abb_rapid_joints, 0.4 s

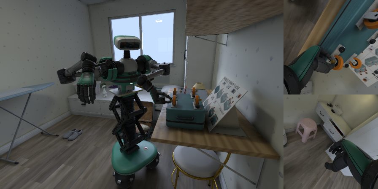R joints 132 98 -106 115 -114 87 -131, 423 -490 1116, 1 1 -100, 82 -57 0, 42, tips 15 18 125, 21 75 125, 4 76 125, -12 76 122, -28 78 109. L joints 91 -4 -95 76 44 -101 -83, 559 -49 1031, 91 39 -12, 17 -8 98, 0, tips 15 -38 124, 16 -60 125, 7 -45 63, -10 -43 56, -22 -42 51. Torso joints 287. Base. Camera 1084 -709 1336, -74 60 -30, 64 77 -4
T_ROB_R: MoveAbsJ [131.8,98.3,-106.3,115.3,-114.3,86.5,-130.9], vmax, fine, tool0;
T_ROB_R: g_MoveTo 42.0;
T_ROB_R: Set_thumb [15.0,18.3,124.5];
T_ROB_R: Set_index [21.0,74.8,124.8];
T_ROB_R: Set_middle [4.1,75.8,125.0];
T_ROB_R: Set_ring [-12.4,76.3,121.8];
T_ROB_R: Set_little [-27.6,77.8,109.1];
T_ROB_L: MoveAbsJ [91.0,-4.1,-94.8,76.3,43.7,-100.7,-83.1], vmax, fine, tool0;
T_ROB_L: g_MoveTo 0.0;
T_ROB_L: Set_thumb [15.4,-37.8,123.6];
T_ROB_L: Set_index [15.6,-60.2,124.9];
T_ROB_L: Set_middle [6.9,-45.1,62.6];
T_ROB_L: Set_ring [-10.5,-42.7,56.2];
T_ROB_L: Set_little [-22.0,-42.1,51.1];
Set_torso [287.2];
Set_base [0.0,0.0,0.0];

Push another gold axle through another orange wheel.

T_ROB_R: g_MoveTo 42.1;
T_ROB_R: Set_thumb [15.0,18.7,123.8];
T_ROB_R: Set_index [21.0,75.0,124.8];
T_ROB_R: Set_middle [4.1,75.9,125.0];
T_ROB_R: Set_ring [-12.5,76.5,121.7];
T_ROB_R: Set_little [-27.5,77.6,109.1];
T_ROB_L: MoveAbsJ [91.0,-4.1,-94.8,76.4,43.6,-100.8,-83.0], vmax, fine, tool0;
T_ROB_L: Set_thumb [16.8,-49.8,119.2];
T_ROB_L: Set_index [17.5,-47.3,120.7];
T_ROB_L: Set_middle [6.8,-44.7,63.0];
T_ROB_L: Set_ring [-10.2,-42.4,56.4];
T_ROB_L: Set_little [-21.5,-42.0,51.3];
Set_base [-0.1,0.0,0.0];
